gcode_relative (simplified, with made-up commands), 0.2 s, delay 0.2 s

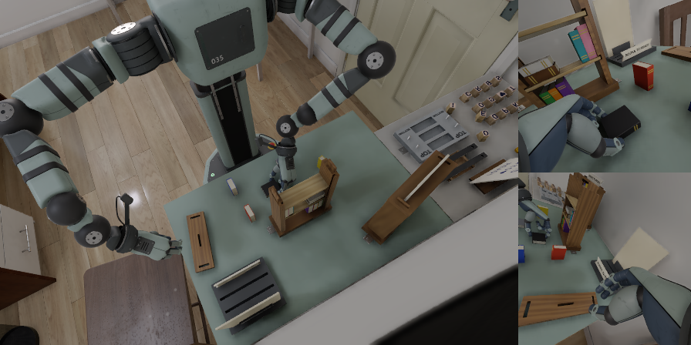R 441 -356 141, -18 25 -95, 81 58 0, 19, tips 13 24 104, 20 55 105, 5 55 106, -8 34 55. L 381 -18 12, -1 -49 -87, -100 3 0, 23, tips 13 -13 104, 13 -62 105, 5 -37 59, -8 -34 52. Base. Camera 748 -182 891, -44 14 -89, 46 88 -9

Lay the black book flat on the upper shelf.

T1 G91 G1 X0.0 Y0.0 Z0.0 A0.0 B0.0 C0.0 S18.8
T2 G91 G1 X3.4 Y0.8 Z34.5 A-0.2 B-0.2 C0.0 S8.6
T2 M100 (thumb) -0.5 7.0 1.0
T2 M100 (index) -0.5 -5.7 0.8
T2 M100 (middle) 0.0 0.0 -1.1
T2 M100 (ring) 0.0 -0.5 -1.2
